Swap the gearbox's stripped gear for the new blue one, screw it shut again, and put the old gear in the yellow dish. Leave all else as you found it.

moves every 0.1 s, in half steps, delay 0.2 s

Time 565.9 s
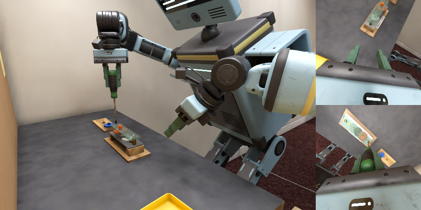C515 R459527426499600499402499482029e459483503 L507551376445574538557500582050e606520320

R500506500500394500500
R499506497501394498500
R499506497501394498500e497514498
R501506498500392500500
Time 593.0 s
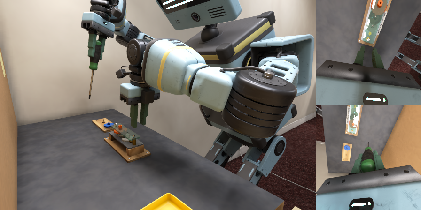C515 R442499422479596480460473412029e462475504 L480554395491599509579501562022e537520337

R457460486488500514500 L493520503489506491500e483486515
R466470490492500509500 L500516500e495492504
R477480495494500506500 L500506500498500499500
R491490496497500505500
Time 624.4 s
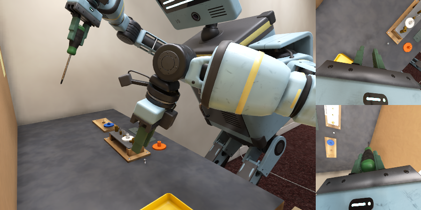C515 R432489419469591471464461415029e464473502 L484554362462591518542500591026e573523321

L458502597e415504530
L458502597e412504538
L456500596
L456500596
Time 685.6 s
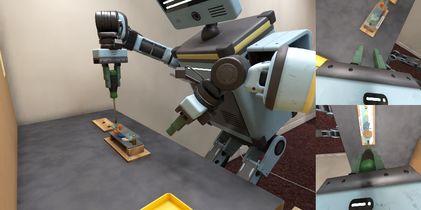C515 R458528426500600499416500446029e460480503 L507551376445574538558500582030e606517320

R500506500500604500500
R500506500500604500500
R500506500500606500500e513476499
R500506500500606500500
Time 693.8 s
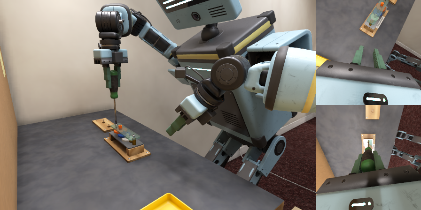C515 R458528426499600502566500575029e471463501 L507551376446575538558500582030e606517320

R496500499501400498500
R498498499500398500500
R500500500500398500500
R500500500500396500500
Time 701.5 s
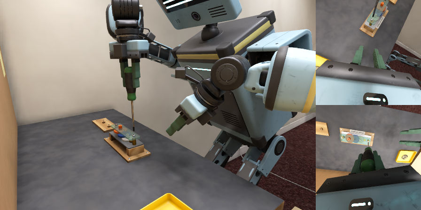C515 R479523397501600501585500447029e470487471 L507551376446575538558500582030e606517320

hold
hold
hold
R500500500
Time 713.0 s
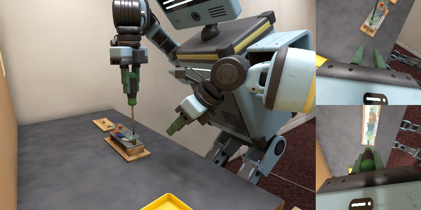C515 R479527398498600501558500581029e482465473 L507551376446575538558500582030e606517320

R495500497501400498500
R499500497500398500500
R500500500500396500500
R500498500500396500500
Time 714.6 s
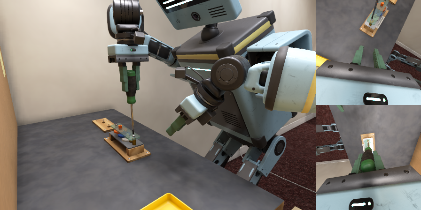C515 R478526397501600498432499427029e471482474 L507551376446575538558500582030e606517320

R498500499501396498500
R497500501501396498500e501508491
R502500501500396500500
R500498500500396500500
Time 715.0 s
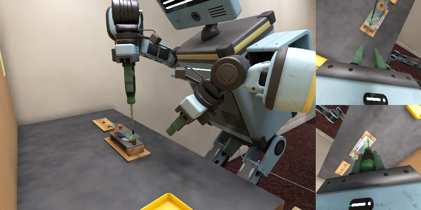C515 R478526397502600500514500401029e470486472 L507551376446575538558500582030e606517320

R499500502500396500500
R499500502500402500500
R500500500500438500500
hold
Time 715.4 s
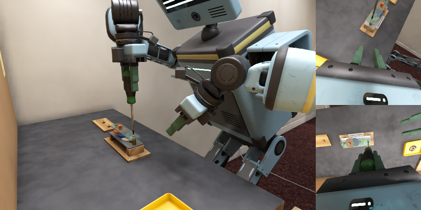C515 R478526397501600501580499439029e469489471 L507551376446575538558500582030e606518320

hold
hold
R499508502
R499516502500506500500
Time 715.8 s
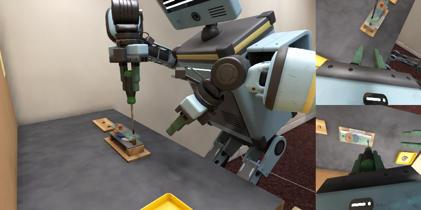C515 R479526397501600501585499447029e470489471 L507551376446575538558500582030e606518320

R500514500500544500500
R499508497502584501500
R499508497502602501500
R498508499500604500500e500486507
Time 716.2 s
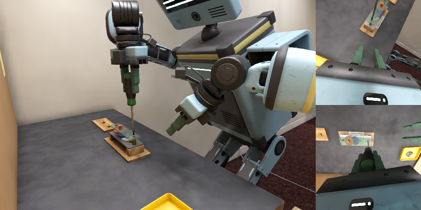C515 R479527397501600501564500423029e469489472 L507551376445575538558500582030e606517320

R500508500499606502500
R500508500499606502500
R497508501500606500500
R498508499500606500500
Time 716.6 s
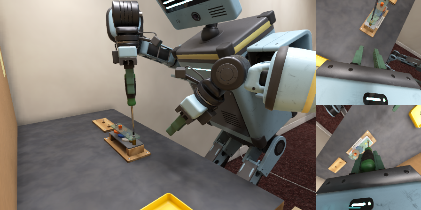C515 R479527397501600499490499401029e470486473 L507551376445575538558500582030e606517320

R499508497502606501500
R498508499502606501500e508480503
R497506501500606500500
R497506501500606500500
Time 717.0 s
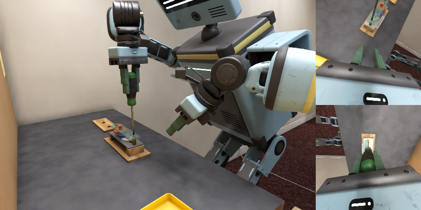C515 R479527397501600499422500438029e471482474 L507551376446575538558500582030e606518320

R498506499502606501500
R498506499502606501500
R500506500501606503500
R500506500501606503500e513476502
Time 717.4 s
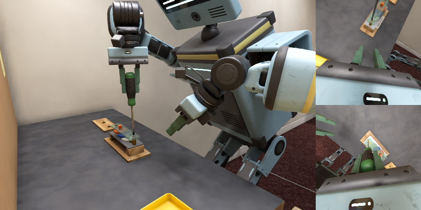C515 R478528397500600499401500513029e472479474 L507551376446575538558500582030e606518320

R499506502500606500500
R499506502500606500500
R500506500502606501500
R500506500502606501500e519476493
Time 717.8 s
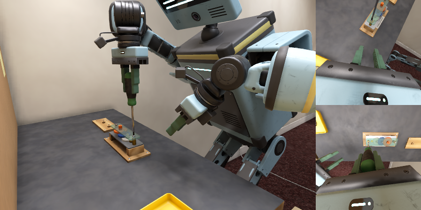C515 R478528397499600499440500580029e474474475 L507551376445575538558500582030e606518320

R500506500502606501500
R499506502500606500500
R499506502500606500500
R501506498502600501500
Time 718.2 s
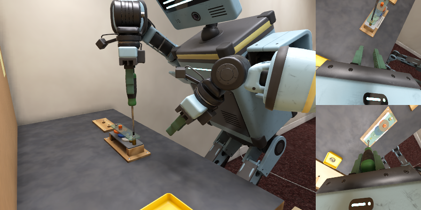C515 R478528398499600500515500599029e478469474 L507551376445574538558500582030e606517320

R501506498502562501500
hold
R499506502500504500500
hold
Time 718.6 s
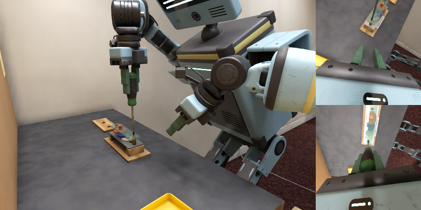C515 R478528397499600501558500581029e480467473 L507551376446575538558500582030e606517320

R500504500
R500498500
R499490502500494500500
R499488502500456500500
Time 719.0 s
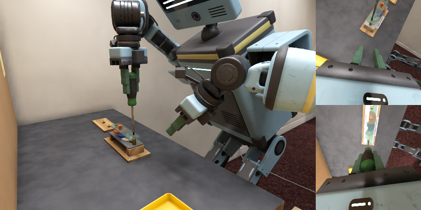C515 R478528397499600501559500581029e480467474 L507551376446575538558500582030e606517320

R500494500500416500500e493508500
R498500499500400500500
R499500497502396501500
R500500500500396500500
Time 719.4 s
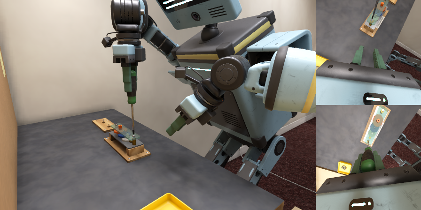C515 R478526398498600501510500599029e478469474 L507551376446575538558500582030e606517320

R501500498500396500500
R501500498500396500500
R500500500500396500500
R500500500500396500500
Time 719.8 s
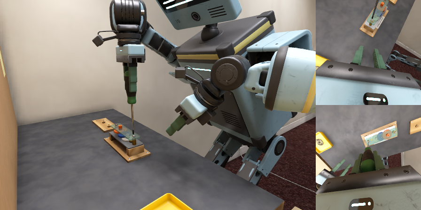C515 R478526397498600500436499577029e475474474 L507551376446575538558500582030e606517320

R500500500500396500500
R501500498500396500500
R500500500500396500500
R500500500500396500500e495512497
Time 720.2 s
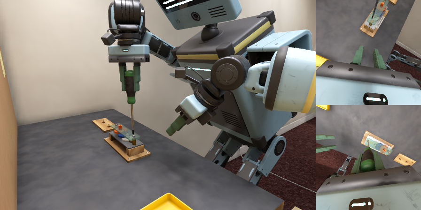C515 R478526397499600498402499518029e472477475 L507551376446575538558500582030e606517320

R503500499502396501500
R503498499502396501500
R499500497501394498500
R498502499501394498500
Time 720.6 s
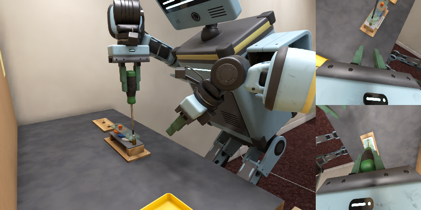C515 R479526397500600499424499435029e471482474 L507551376446575538558500582030e606518320

R502500501500396500500
R502500501500396500500
R501500503500396500500
R501500503500396500500
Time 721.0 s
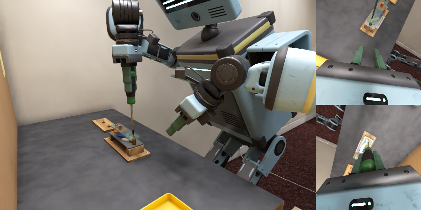C515 R479526397501600499485500401029e470485473 L507551376446575538558500582030e606518320

R502498501500396500500e501504496
R499500502500396500500
R499500502500402500500
R500500500500440500500
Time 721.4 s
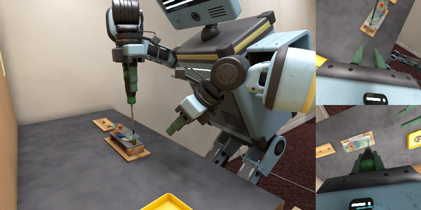C515 R479526397501600500560500420029e469488472 L507551376446575538558500582030e606518320

R501500498502480501500
R501500498
R500500500500500500500
hold
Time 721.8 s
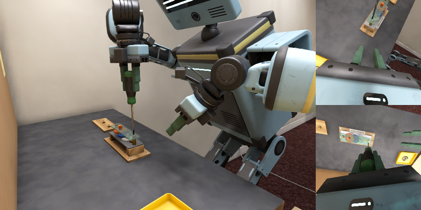C515 R479526397501600502585500447029e469489471 L507551376446575538558500582030e606517320

R498508499
R499516497500506500500
R501512498500544500500
R500508500500584500500
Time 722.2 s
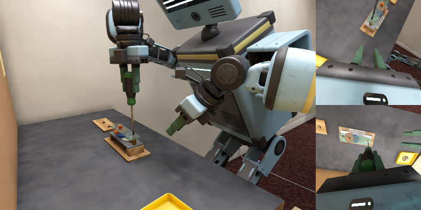C515 R479528397501600501584500446029e469490471 L507551376446575538558500582030e606517320

R501508498500602500500
R499508497500606500500
R498508499498606499500e499486509
R497508501498606499500
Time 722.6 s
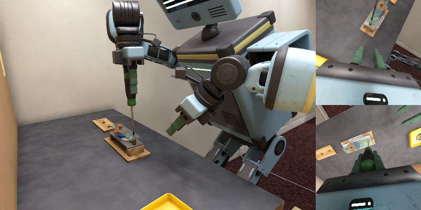C515 R479528397501600501529500404029e469488472 L507551376446575538558500582030e606517320

R499508497500606500500
R499508497500604500500
R501508498499604502500
R501508498499606502500
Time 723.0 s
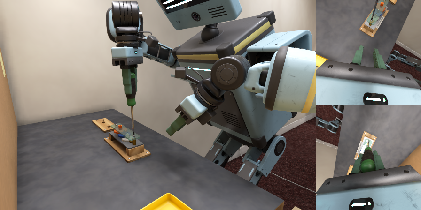C515 R478528397501600499452500412029e470485473 L507551376446575538558500582030e606518320

R499508497499606502500e505484503
R497508498500606500500e506480509
R498508499499606502500
R498506499499606502500
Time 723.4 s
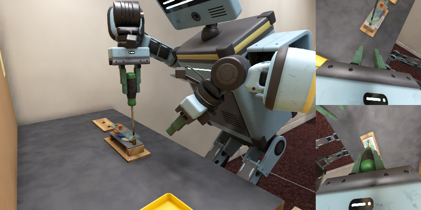C515 R479528397500600499407500464029e471483474 L507551376445575538558500582030e606518320

R498506499499606502500
R498506499499606502500
R498506499499604502500
R500506500499606502500e513476502
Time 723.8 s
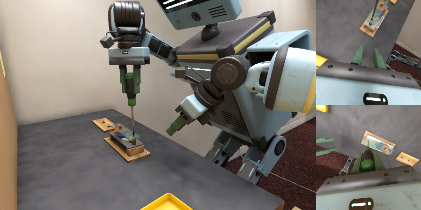C515 R478528397499600499409500542029e472478474 L507551376445575538558500582030e606517320

R499506502499606502500
R497506501500606500500
R499506497502606501500
R498506499502606501500
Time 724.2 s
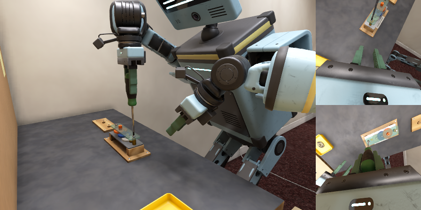C515 R478528397499600499466500594029e475474475 L507551376446575538558500582030e606518320

R501506503499606502500e517476497
R501506503499598502500
R499506497502562501500
hold
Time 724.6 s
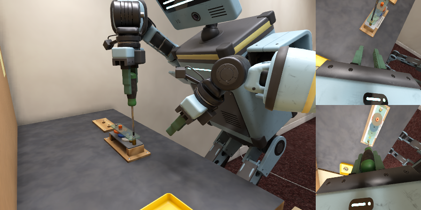C515 R478528398499600500551500586029e479468474 L507551376445574538558500582030e606517320

R498506499
hold
hold
R500498500
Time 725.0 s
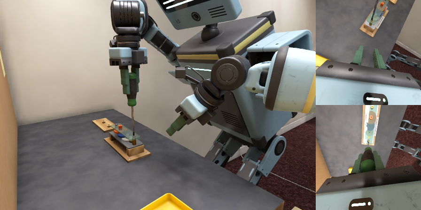C515 R478528397499600501559499581029e480468473 L507551376445575538558500582030e606518320

R500490500500494500500
R500488500500456500500
R500494500500416500500
R498500499500400500500
